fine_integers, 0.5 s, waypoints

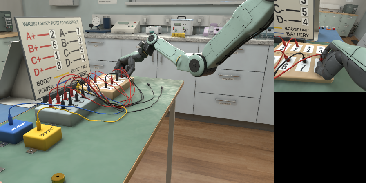R 724 -276 761, 14 48 -87, 97 -26 2, 0, tips 25 43 128, 24 69 130, 8 54 75, -13 52 68. Base. Camera 235 881 1084, 31 -90 -30, -94 -33 1
72387,-27563,76137,-21948,-16967,-6000,0,2537,4291,12757,2444,6871,13005,815,5444,7528,-1346,5157,6788,0,0,0

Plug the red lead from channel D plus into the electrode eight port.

72230,-28362,76778,-21902,-16873,-5895,191,2533,4062,12807,2442,6969,13024,818,5382,7587,-1344,5095,6810,0,1,3
